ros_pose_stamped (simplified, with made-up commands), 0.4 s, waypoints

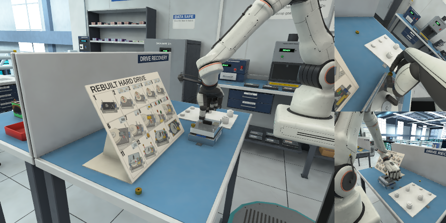R 486 178 52, 0 -3 -100, 18 -98 2, 7, tips 25 46 155, 25 88 157, 9 61 103, -14 57 88, -31 57 81. Base. Camera 218 1053 369, 45 -84 -31, -88 -48 4
pose: {position: {x: 0.4862, y: 0.1777, z: 0.0518}, orientation: {x: 0.996, y: 0.090, z: -0.001, w: 0.013}}
gripper: {position: 0.0074}
thumb: {thumb_x: 0.0250, thumb_y: 0.0457, thumb_z: 0.1549}
index: {index_x: 0.0254, index_y: 0.0876, index_z: 0.1567}
middle: {middle_x: 0.0085, middle_y: 0.0614, middle_z: 0.1035}
ring: {ring_x: -0.0139, ring_y: 0.0575, ring_z: 0.0875}
little: {little_x: -0.0307, little_y: 0.0566, little_z: 0.0809}
base: {forward: 0.0000, left: 0.0000, turn_left: 0.000}

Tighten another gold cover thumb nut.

pose: {position: {x: 0.4881, y: 0.1753, z: 0.0527}, orientation: {x: 0.879, y: 0.476, z: 0.008, w: 0.015}}
gripper: {position: 0.0071}
thumb: {thumb_x: 0.0252, thumb_y: 0.0459, thumb_z: 0.1546}
index: {index_x: 0.0259, index_y: 0.0877, index_z: 0.1567}
middle: {middle_x: 0.0086, middle_y: 0.0619, middle_z: 0.1050}
ring: {ring_x: -0.0139, ring_y: 0.0575, ring_z: 0.0925}
little: {little_x: -0.0308, little_y: 0.0567, little_z: 0.0828}
base: {forward: 0.0001, left: 0.0006, turn_left: 0.000}
